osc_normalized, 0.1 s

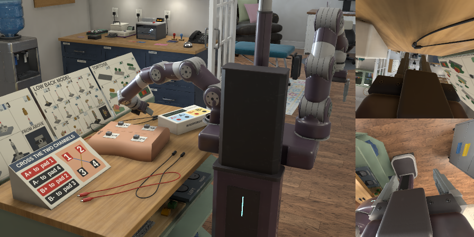R 344 -227 1054, 0 0 -100, 0 -100 0, 94. L 333 664 861, 80 -15 -59, 20 98 2, 30. Base. Camera -1510 -311 1600, 86 37 -35, 40 -92 0

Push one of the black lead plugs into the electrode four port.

[0.000, 0.000, 0.000, 0.000, 0.000, 0.000, -1.00, 0.061, -0.020, -0.048, -0.002, 0.000, 0.028, 0.37, 0.000, 0.000, 0.000]
